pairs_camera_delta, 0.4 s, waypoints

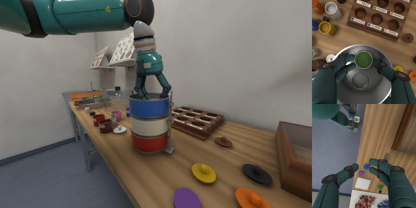R 336 -6 -187, 0 97 24, 53 -20 83, 24, tips 0 -21 145, 12 20 146, -12 20 147. L -6 -16 357, 14 86 48, 86 13 -49, 40, tips 0 29 146, 12 -29 147, -12 -27 146. Base. Head 46 14. Camera 231, 0 -97 -25

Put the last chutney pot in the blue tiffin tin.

R: grip=+1 thumb thumb_x=+0 thumb_y=+0 thumb_z=+0 index index_x=+0 index_y=+1 index_z=+0 middle middle_x=+0 middle_y=+0 middle_z=+0 | L: position x=+1 y=-57 z=-15 rotation rx=-9.1 ry=-1.3 rz=+5.2 grip=-1 thumb thumb_x=+0 thumb_y=+0 thumb_z=+0 index index_x=+0 index_y=+1 index_z=+0 middle middle_x=+0 middle_y=-1 middle_z=+0 | head pan=-0.1 tilt=+0.0
